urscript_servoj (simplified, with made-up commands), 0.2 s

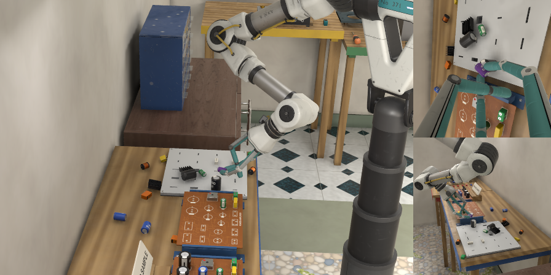R joints 37 57 -106 133 7 -111 -17, 313 -344 75, 30 -59 -75, -20 73 -65, 34, tips 0 46 164, 11 3 199, -12 3 199. Torso joints 524. Base. Camera 1498 844 1033, -61 -65 -45, -74 67 2
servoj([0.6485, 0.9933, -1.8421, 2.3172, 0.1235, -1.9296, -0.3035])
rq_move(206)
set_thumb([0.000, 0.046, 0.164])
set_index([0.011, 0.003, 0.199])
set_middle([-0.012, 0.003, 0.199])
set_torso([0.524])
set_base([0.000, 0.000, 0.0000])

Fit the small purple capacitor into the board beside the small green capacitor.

servoj([0.6658, 1.0522, -1.7088, 2.3391, 0.1370, -1.7540, -0.1539])
rq_move(228)
set_thumb([0.000, 0.045, 0.164])
set_index([-0.001, 0.002, 0.195])
set_middle([0.001, 0.002, 0.195])
